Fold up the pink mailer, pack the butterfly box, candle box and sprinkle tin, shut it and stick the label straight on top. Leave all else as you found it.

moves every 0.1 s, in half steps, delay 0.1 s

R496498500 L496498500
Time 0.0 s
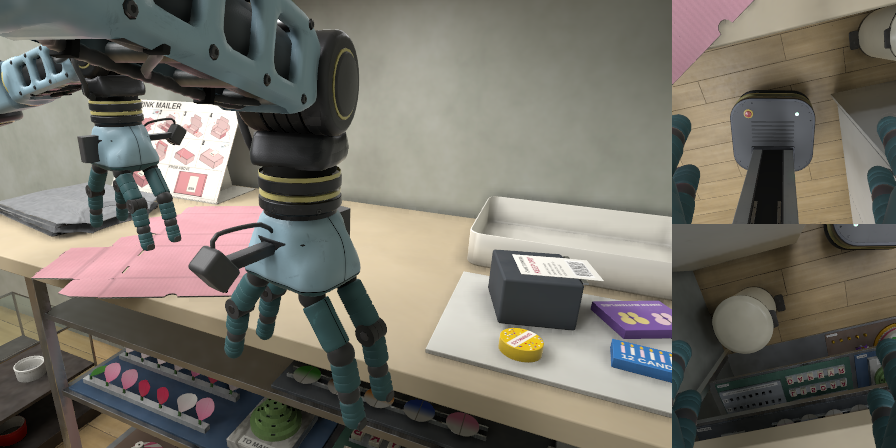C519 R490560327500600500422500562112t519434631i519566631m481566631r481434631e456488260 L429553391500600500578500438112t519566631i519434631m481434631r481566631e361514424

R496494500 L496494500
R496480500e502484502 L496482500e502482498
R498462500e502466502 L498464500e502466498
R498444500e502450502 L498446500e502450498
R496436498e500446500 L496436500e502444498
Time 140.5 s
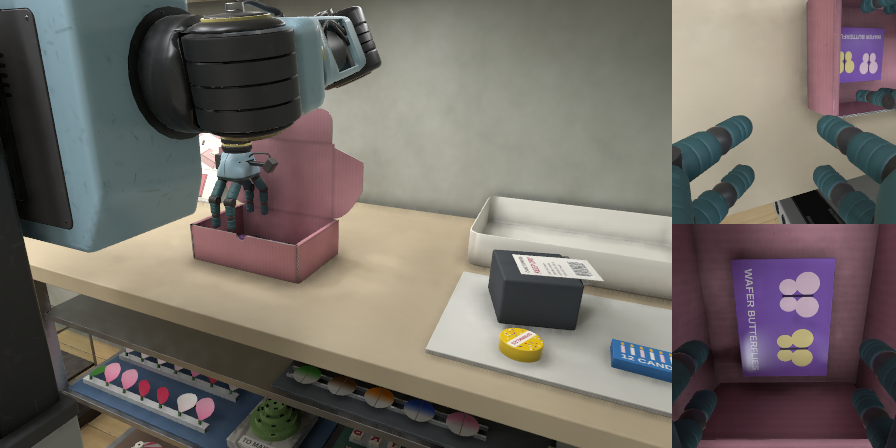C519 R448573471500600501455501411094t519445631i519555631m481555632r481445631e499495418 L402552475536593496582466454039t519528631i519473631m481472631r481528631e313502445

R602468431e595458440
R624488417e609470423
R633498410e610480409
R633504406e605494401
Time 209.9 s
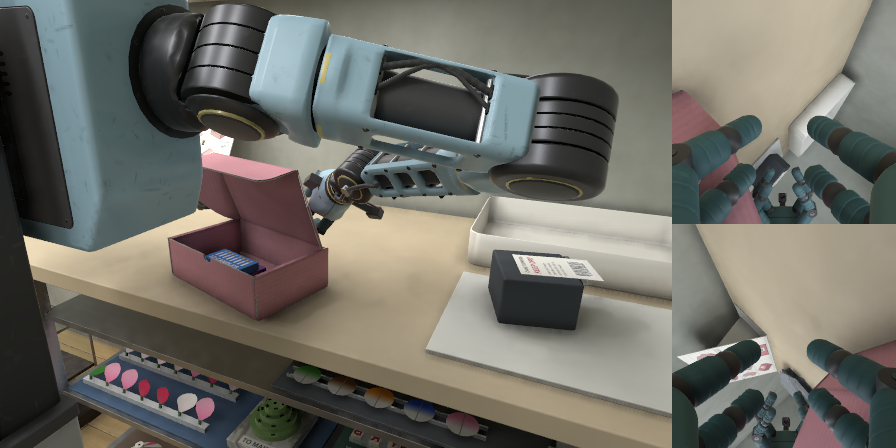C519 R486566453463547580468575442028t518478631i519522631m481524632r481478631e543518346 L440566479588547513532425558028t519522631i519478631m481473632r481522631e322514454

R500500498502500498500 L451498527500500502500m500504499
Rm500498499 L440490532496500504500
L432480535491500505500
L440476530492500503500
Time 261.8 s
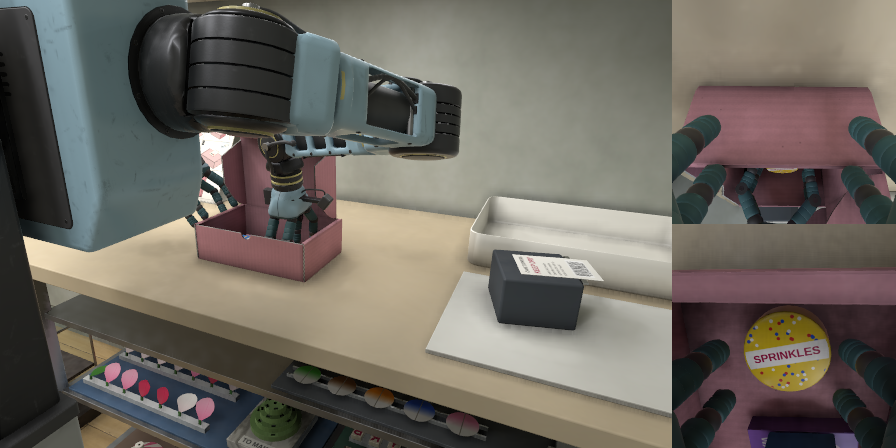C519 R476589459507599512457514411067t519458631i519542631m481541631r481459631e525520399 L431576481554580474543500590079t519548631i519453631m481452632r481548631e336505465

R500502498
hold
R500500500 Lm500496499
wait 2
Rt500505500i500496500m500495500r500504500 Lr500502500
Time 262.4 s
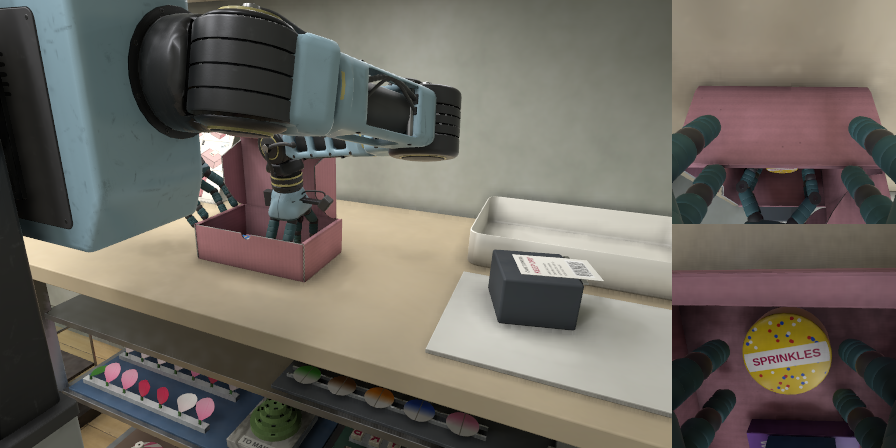C519 R476589459507599512457514411067t519458631i519542631m481541631r481459631e525520399 L431576481554580475543500590079t519548631i519453631m481452631r481548631e336505465

hold
Rt500505500i500496500m500495500r500504500
Rt500505500i500496500m500495500r500505500
Ri500495500m500496500r500505500
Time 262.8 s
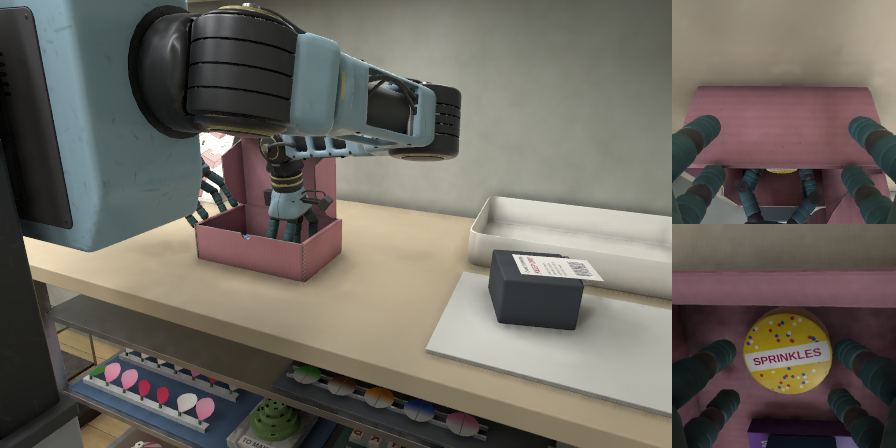C519 R476589459507599512457514411060t519463631i519539631m481537631r481462631e525520399 L431576481554580475543500590079t519548631i519453631m481452631r481548631e336505465

hold
Rt500503499i500496499m500496499r500504499
Rt500506499i500491499m500491499r500509499 Lr500502500
Rt500508499i500489498m500489498r500510498
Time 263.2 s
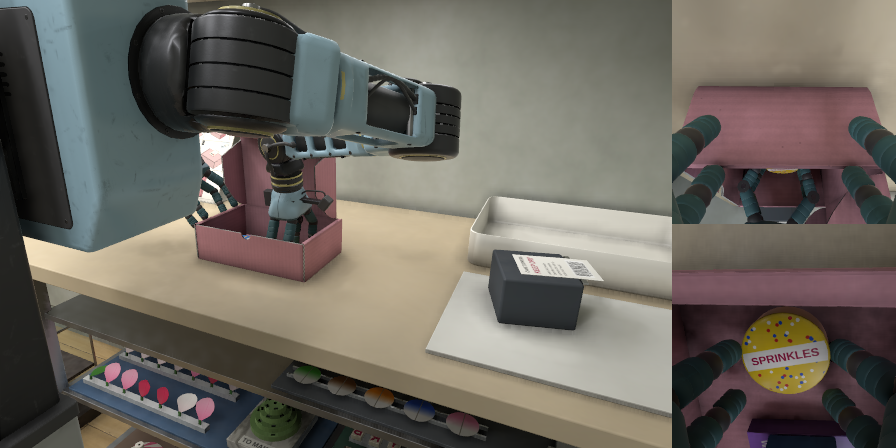C519 R476589459507599512457514411053t519467631i519535631m481534631r481466631e525520399 L431576481554580475543500590079t519548631i519453631m481452631r481548631e336505465

Rt500505500i500492499m500493499r500506499
Rt500505500m500497500
Rt500504500i500494500m500502501r500498501
Rt500503500i500496500m500503501r500497501
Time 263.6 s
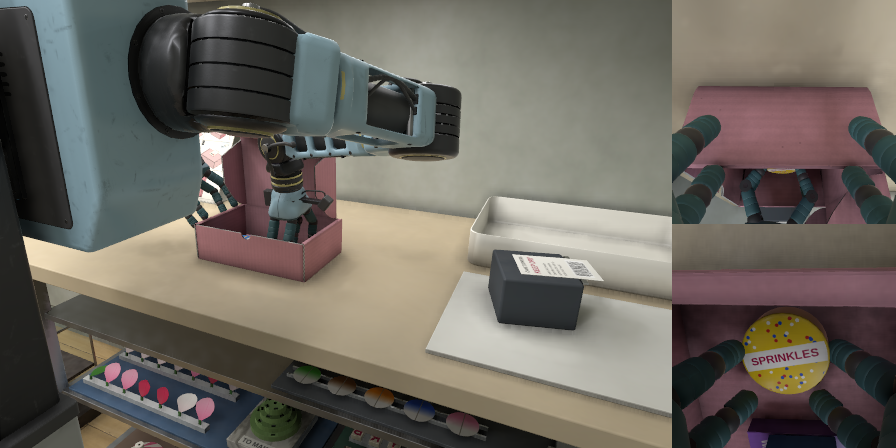C519 R476589459507599512457514411050t519468631i519534631m481525630r481474630e525520399 L431576481554580475543500590079t519548631i519453631m481452631r481548631e336505465

Rm500504501r500496501 Lm500497500
R498500500i500497499 Lm500497501
R496500500t500502500m500503500r500497500
R492500503
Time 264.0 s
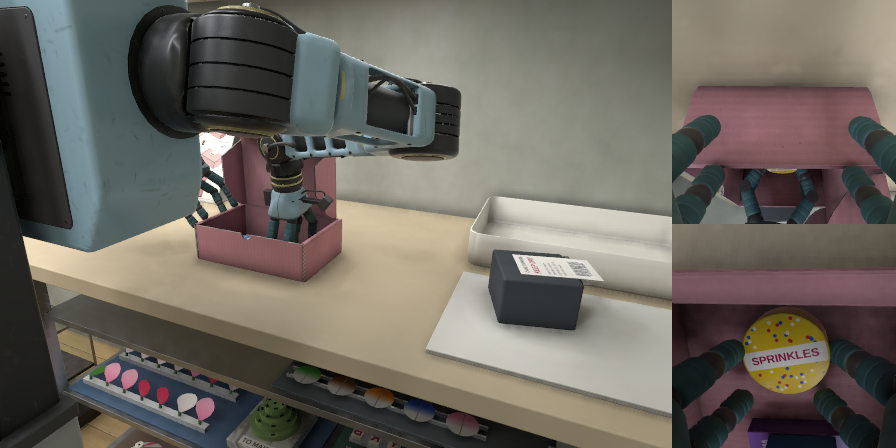C519 R476589459507599512457514411051t519468631i519535631m481528631r481471631e525520399 L431576481554580475543500590079t519548631i519453631m481452631r481548631e336505465

R485500504i500497500
R483500508m500501500r500499500
R483500508i500498500
R487500507r500499500
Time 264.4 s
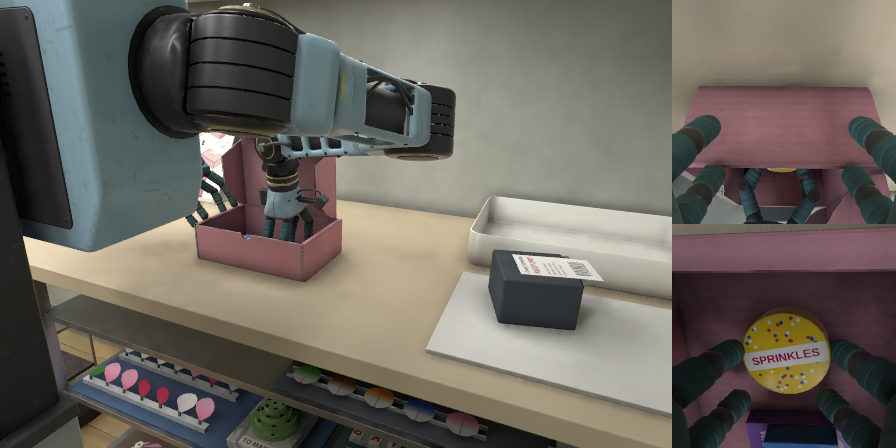C519 R474589460507599512457514411051t519468631i519535631m481530631r481469631e524520401 L431576481554580474543500590079t519548631i519453631m481452632r481548631e336505465

R490500503t500501500m500501500
hold
R498500500
Lm500498499
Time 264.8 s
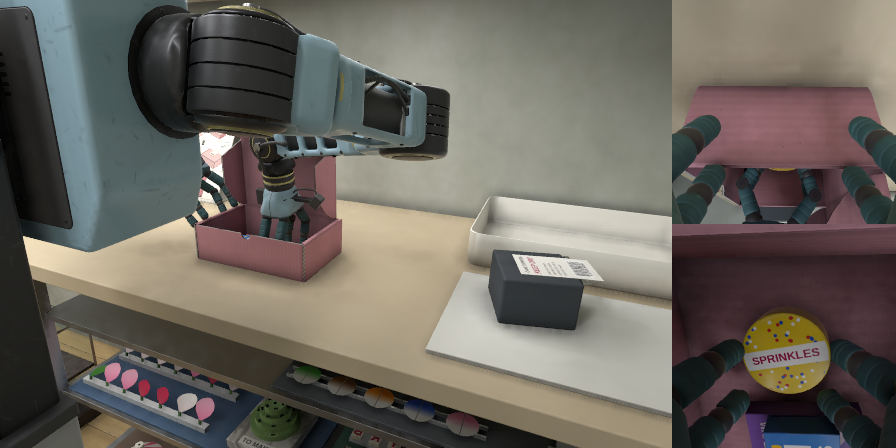C519 R472589461507599512457514411051t519468631i519535631m481530631r481469631e522521402 L431576481554580474543500590079t519548631i519453631m481452632r481548631e336505465

hold
hold
Rt500501500i500499500
Rt500501500i500501500
Rt500498500i500502500m500502500r500498500
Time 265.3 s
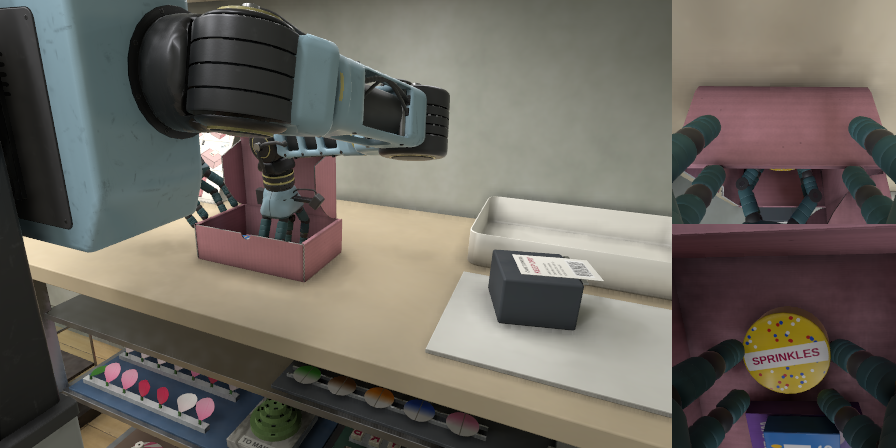C519 R472589461507599512457514411052t519468631i519535631m481531631r481468631e522521402 L431576481554580475543500590079t519548631i519453631m481452631r481548631e336505465

Rt500495500i500504500m500505500r500495500
Rt500491500i500507500m500509500r500492500
Rt500493500i500504500
Rt500497500i500501500 Lm500498501r500501501
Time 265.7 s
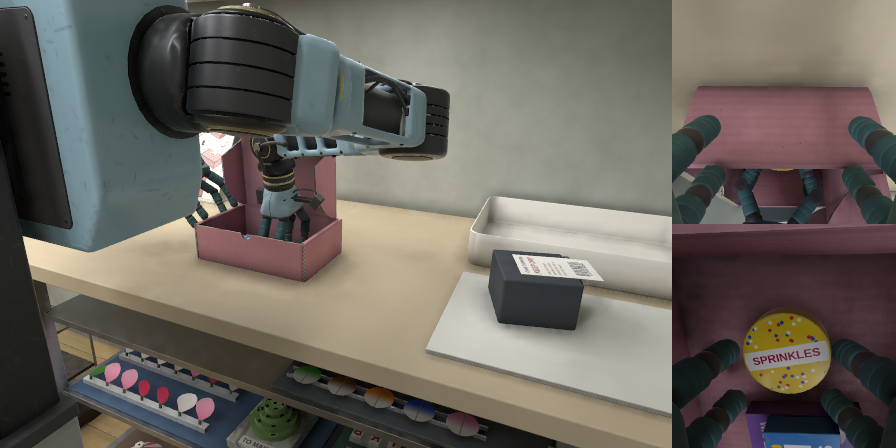C519 R472589461507599512457514411060t519463631i519539631m481535631r481465631e522521402 L431576481554580475543500590079t519548631i519453631m481452631r481548631e336505465

hold
hold
R502498498
R502492496
R501480494502500500500
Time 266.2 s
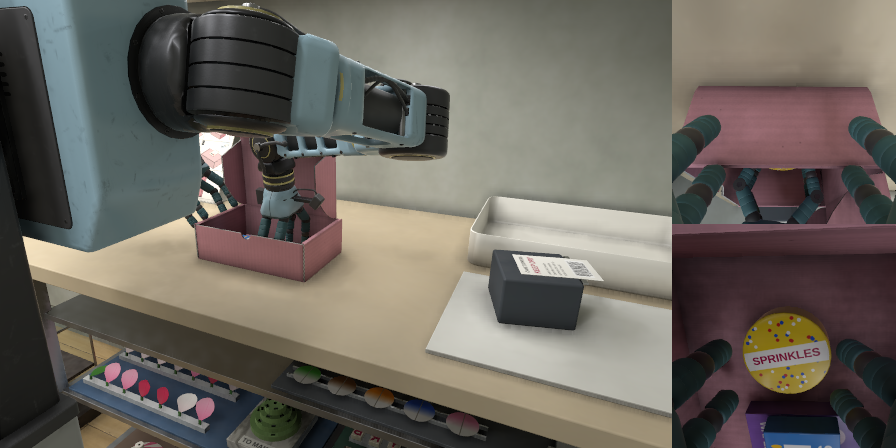C519 R472589461507599512457514411064t519460631i519541631m481539631r481461631e522521402 L431576481554580475543500590079t519548631i519453631m481452631r481548632e336505465

R497462488504500498500
R496440481506500497500 Lr500501500
R493422469509500495500
R488410458513500495500
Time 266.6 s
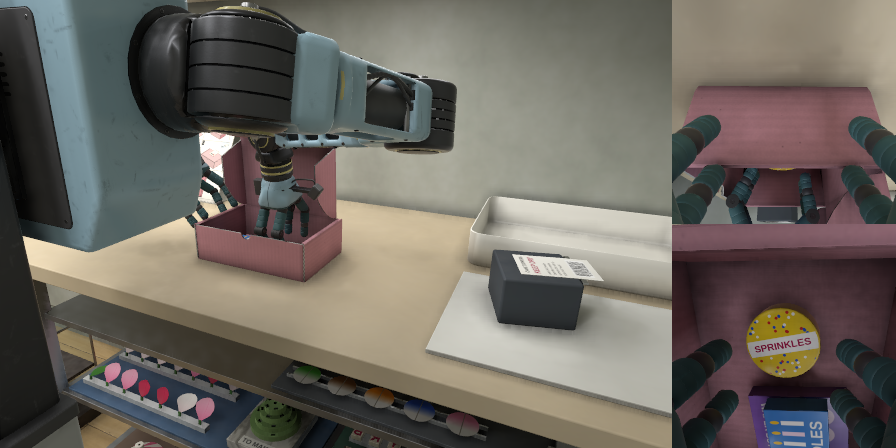C519 R472584460507599514458516411064t519460631i519540631m481540631r481461631e524518401 L431576481554580475543500590079t519548631i519453631m481452631r481548632e336505465

R484404444512498497500
R478398429512498501500
R476406425507498507500 Lr500501499
R479422433505498509500
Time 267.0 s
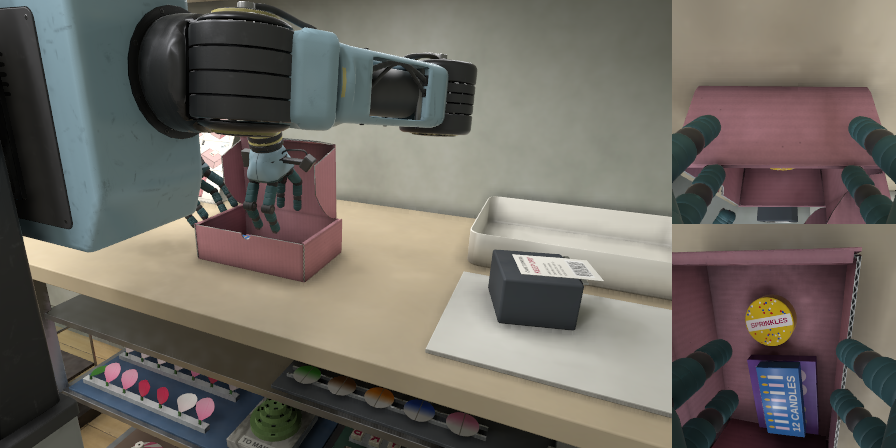C519 R469566450508597523459524412064t519460631i519540631m481540631r481461631e528512397 L431576481554580475543500590079t519548631i519453631m481452631r481548631e336505465

R485448454e518476482
R493472475500498504500 Lr500501500
hold
hold
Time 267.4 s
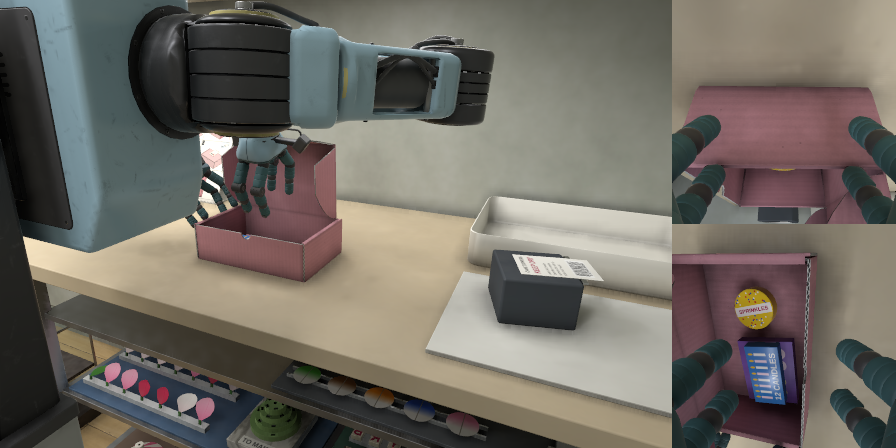C519 R466557443505597525459525412064t519460631i519540631m481540631r481461631e531508394 L431576481554580474543500590079t519548631i519453631m481452631r481548631e336506465

R500500498
hold
R500496498t500494500i500506500m500506500r500493500 Lm500499500
R500478500502500504500t500484500i500516500m500517500r500483500 Lr500501501
R500452500501498508500i500515500
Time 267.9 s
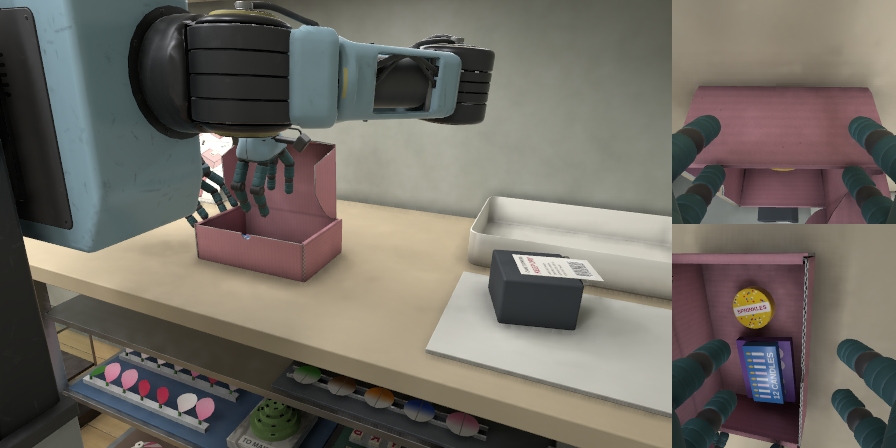C519 R466557442504597524459524412070t519457632i519543631m481542631r481458631e532507394 L431576481554580474543500590079t519548631i519453631m481452631r481548631e336506465

R500412500500498514500m500511500r500489500
R500380502500496520500
R501366510501496524500
R503372525499496524500
